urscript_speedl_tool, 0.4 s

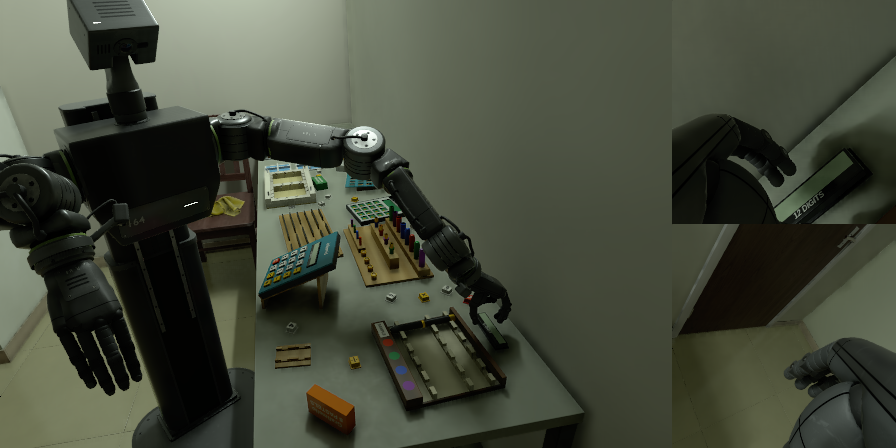R -282 350 385, 0 100 0, 64 0 -77, 81, tips 13 -10 103, 18 89 104, 3 90 105, -11 90 102, -24 88 86. L 278 601 710, -1 100 0, -99 -1 -14, 37, tips 13 -15 104, 20 -64 105, 6 -64 105, -8 -34 56, -18 -33 50. Base. Camera 640, -3 45 89, 100 7 0

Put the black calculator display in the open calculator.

speedl(in_tool([0.000, 0.000, 0.000, 0.00, 0.00, 0.00]), a=5) # right
rq_move(0) # right
set_thumb([0.000, 0.000, 0.000]) # right
set_index([0.000, 0.000, 0.000]) # right
set_middle([0.000, 0.000, 0.000]) # right
set_ring([0.000, 0.000, 0.000]) # right
set_little([0.000, 0.000, 0.000]) # right
speedl(in_tool([-0.001, -0.011, 0.017, 0.00, 0.00, 0.00]), a=5) # left
rq_move(140) # left
set_thumb([0.000, 0.000, 0.000]) # left
set_index([0.000, 0.000, 0.000]) # left
set_middle([0.000, 0.000, 0.000]) # left
set_ring([0.000, 0.000, 0.000]) # left
set_little([0.000, 0.000, 0.000]) # left
set_base([0.000, 0.000, 0.000])
